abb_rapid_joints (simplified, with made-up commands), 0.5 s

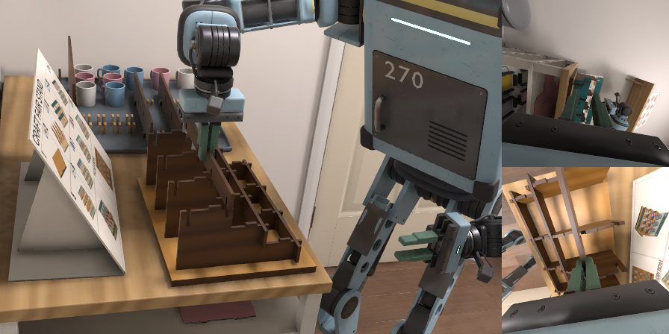R joints 94 37 -73 95 79 -99 -6, 515 -198 165, 0 -1 -100, 88 -48 0, 5. L joints 54 51 -116 122 -83 -77 25, 308 139 51, 90 -43 1, -1 1 100, 24. Torso joints 462. Base. Camera 1312 582 724, -68 -57 -46, -68 72 12
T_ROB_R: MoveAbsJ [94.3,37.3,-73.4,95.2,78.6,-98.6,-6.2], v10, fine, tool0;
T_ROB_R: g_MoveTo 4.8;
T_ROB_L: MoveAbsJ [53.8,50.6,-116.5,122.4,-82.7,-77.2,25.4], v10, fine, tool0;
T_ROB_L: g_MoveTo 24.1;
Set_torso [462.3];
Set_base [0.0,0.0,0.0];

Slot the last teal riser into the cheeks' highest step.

T_ROB_R: MoveAbsJ [93.4,37.3,-73.6,95.2,77.8,-97.8,-6.3], v20, fine, tool0;
T_ROB_R: g_MoveTo 0.0;
